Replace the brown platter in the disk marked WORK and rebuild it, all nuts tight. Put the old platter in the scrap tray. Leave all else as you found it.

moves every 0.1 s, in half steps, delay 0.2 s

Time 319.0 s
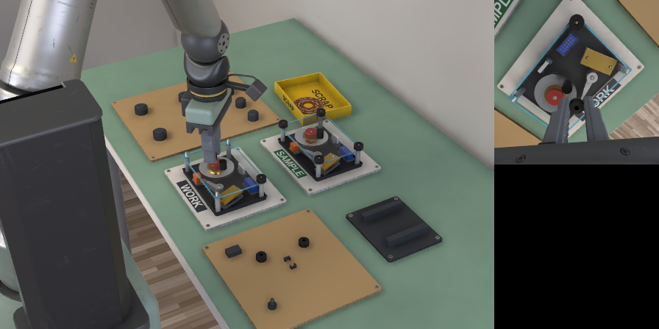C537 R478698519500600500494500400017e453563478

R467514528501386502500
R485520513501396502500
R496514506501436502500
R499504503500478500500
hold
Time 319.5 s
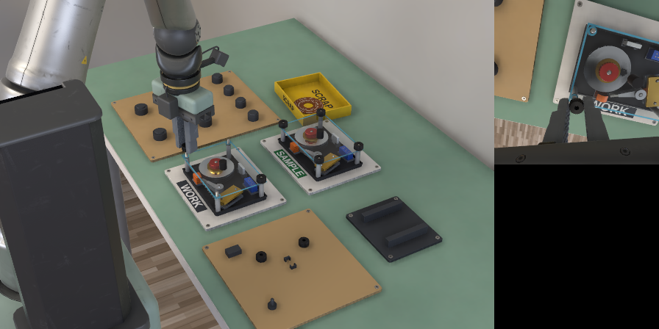C537 R469701527500600500582500442017e458566481

R500500500500500500500
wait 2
R500502500
R500506500
R500506500
R499506498
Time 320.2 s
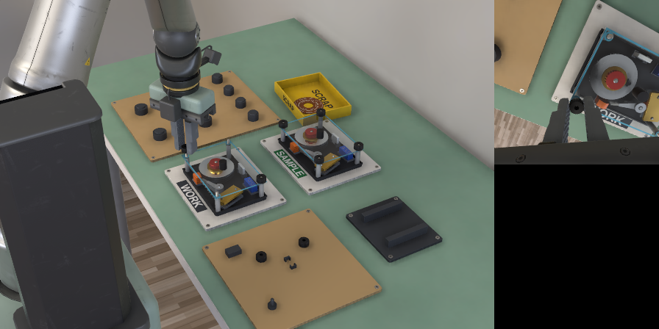C537 R469702527500600500584500446017e459566481

R499506498
R500508500
R500508500
R500506500
hold
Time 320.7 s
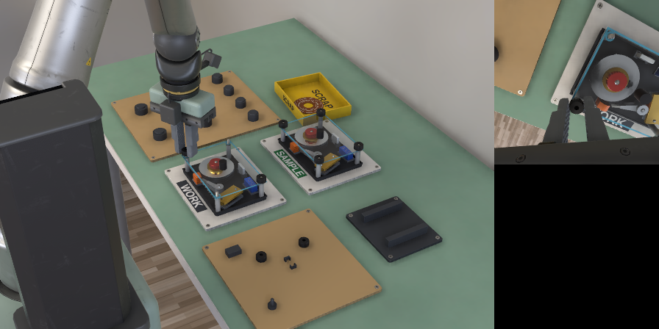C537 R469704527500600500584500446017e459567483

R499504498500500500500
hold
hold
R499504498500550500500
R499504498500600500500
R499504498500616500500
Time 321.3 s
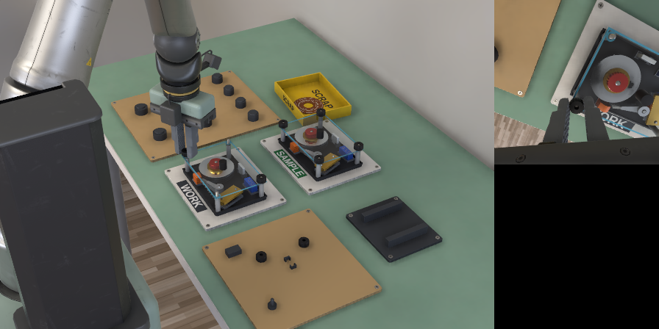C537 R469704527500600500575500434016e458567483

R499504498500618500500
R499504498498620501500
R499504498498620501500
R499504498500620500500
R499504498498620501500
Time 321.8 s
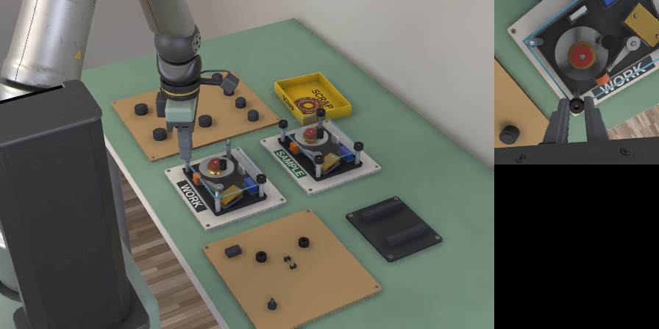C537 R469704527500600500474500403016e449566487

R499504498498620501500e460506524
R499504498499618498500
R499504498497620499500
R499504498500620500500
R499504498500618500500
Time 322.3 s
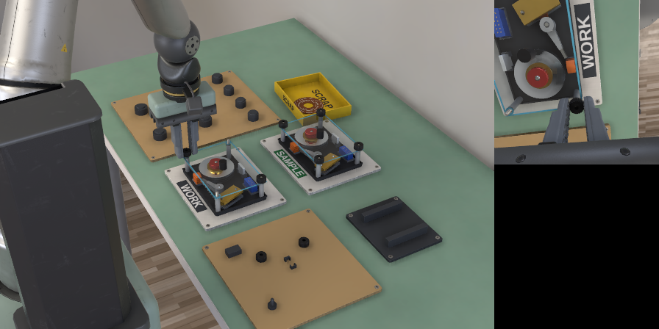C537 R469704527500600500402500481016e439567492

R499504498500620500500
R499504498500620500500
R499504498498620501500
R499504498498620501500
R499504498500620500500
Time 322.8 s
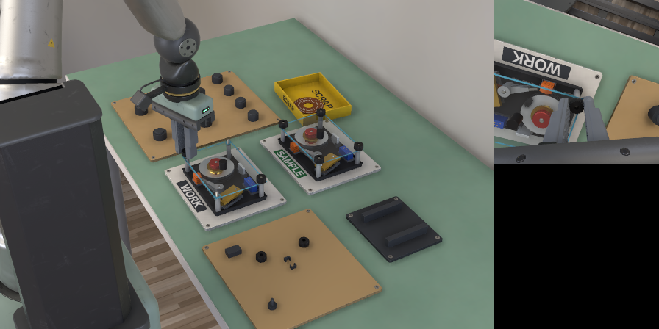C537 R469704527500600500440500580016e429570497

R499504498500620500500
R499504498500618500500e453524529
R499504498500618500500
R499504498498620501500
R499504498498620501500
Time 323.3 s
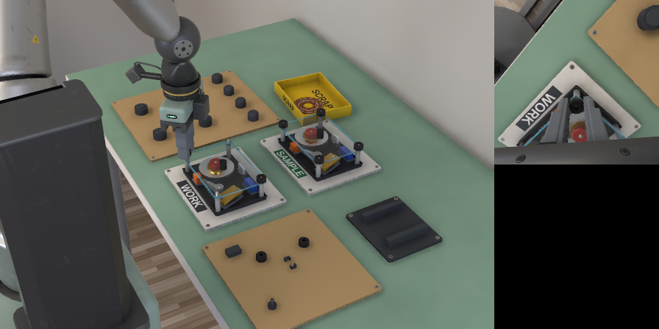C537 R469704528500600501546500589016e418575503

R499504498499620498500
R499504498499620498500
R499504498498620501500
R499504498498620501500
R499504498499620498500
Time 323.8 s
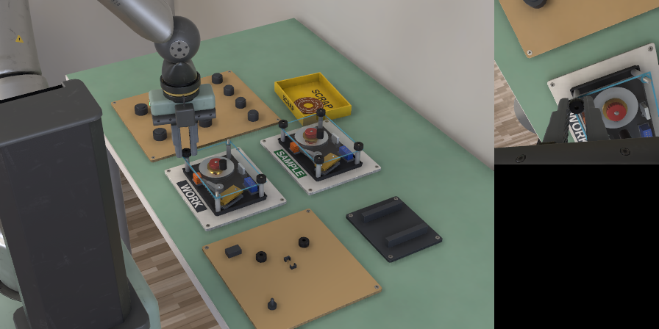C537 R469704528500600500600500497016e406583509

R499504498500618500500e458544520
R499504498500610500500
R499502498498570501500
R499502498498526501500
hold
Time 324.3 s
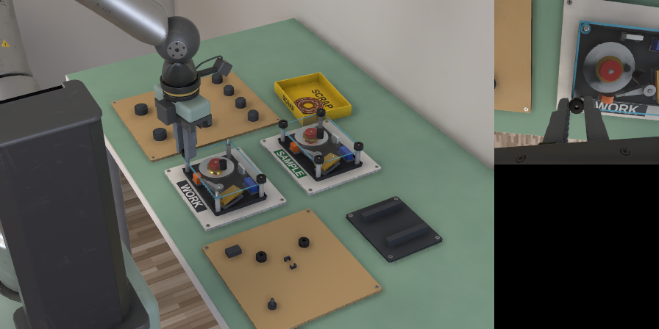C537 R469704528500600500554500416016e398592513

hold
R499502498500490500510
R499502498500474500508
R499500498497438499500
R500498500499404498500
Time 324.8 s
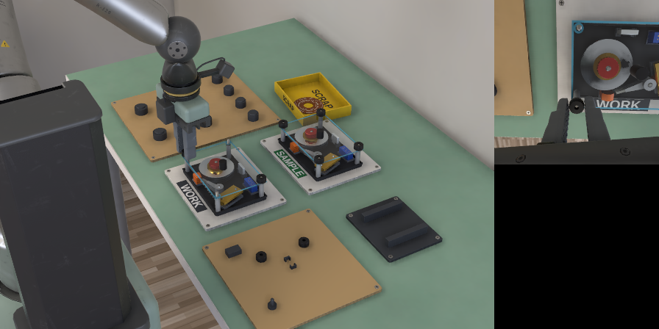C537 R469704527500600501560501420026e398591513

R500500500500386500500
R500500500501384502500e537468485
R501500502501384502500
R500500500500384500500
R500500500500384500500
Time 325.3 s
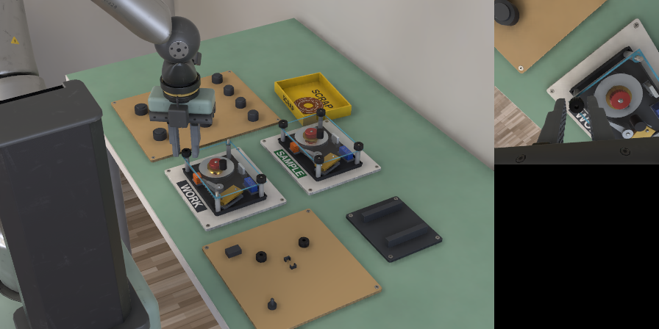C537 R469704527500600500600500510024e407582509

R500500500500384500500
R500500500500384500500
R500500500500384500500
R500500500500384500500
R500500500499384503500
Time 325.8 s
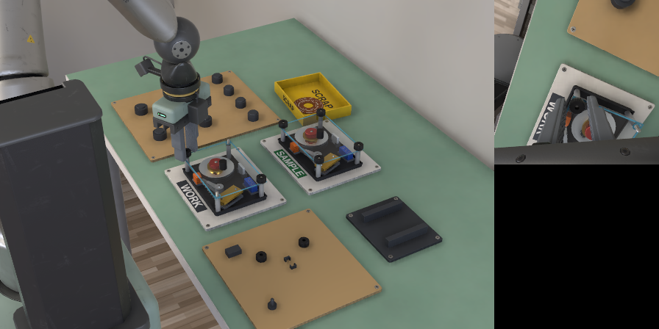C537 R469704527500600500535500594024e419574503

R500500500498384501500
R500500500500384500500
R499500498501384502500e534488482
R500500500501386502500
R498500501500384500500
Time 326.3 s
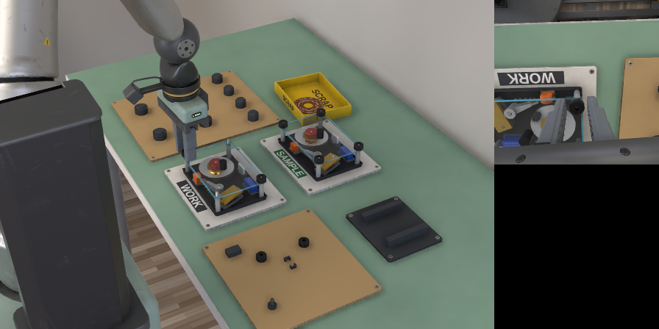C537 R469704527500600500432500574024e430570497

R500498500500384500500
R500500500500384500500
R501500502500384500500
R500500500500384500500
R500500500500384500500
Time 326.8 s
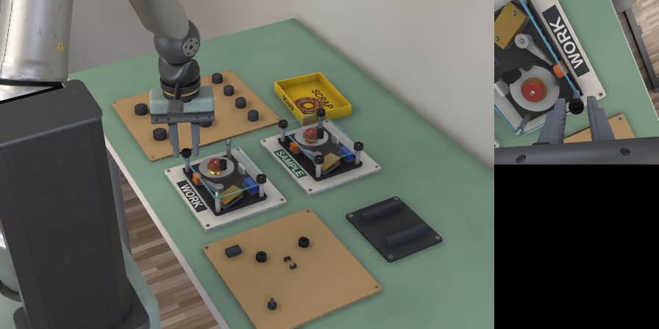C537 R469704527500600500404500472024e440567492

R502500499500386500500
R500500500500386500500
R500500500500384500500
R500500500500384500500
R500500500500384500500
